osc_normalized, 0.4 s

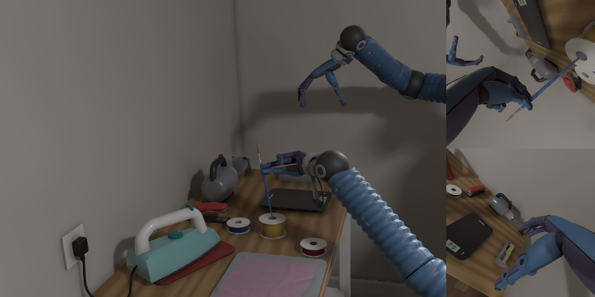R 771 -139 318, 0 0 -100, 100 0 0, 116, tips 15 -27 139, 23 111 142, 6 111 142, -11 111 137. L 882 237 199, 99 -3 -16, 4 100 4, 5, tips 14 -29 144, 23 -49 142, 7 -48 142, -9 -35 59. Camera 507 1638 684, 32 -91 -27, -95 -32 -7

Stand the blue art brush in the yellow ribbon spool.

[0.000, 0.000, 0.000, 0.000, 0.000, 0.000, -1.00, 0.000, 0.000, 0.000, 0.000, 0.000, 0.000, 0.000, 0.000, 0.000, 0.000, 0.000, 0.000, 0.031, 0.000, -0.264, 0.001, 0.091, 0.003, 1.00, 0.000, 0.000, 0.000, 0.000, 0.000, 0.000, 0.000, 0.000, 0.000, 0.000, 0.000, 0.000]
